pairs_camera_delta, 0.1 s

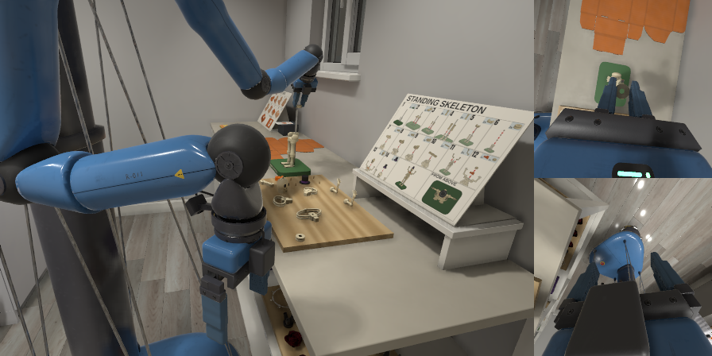R -39 183 442, -3 94 35, -49 29 -82, 94. L 136 -321 1319, -15 61 78, 97 -7 24, 25. Base. Camera 466, 2 -94 -35

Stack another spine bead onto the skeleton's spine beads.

R: position x=+0 y=+0 z=+0 | L: position x=-3 y=-4 z=+11 rotation rx=-0.6 ry=-0.1 rz=+0.1 grip=-25 | base forward=+0 left=+0 turn_left=+0.0
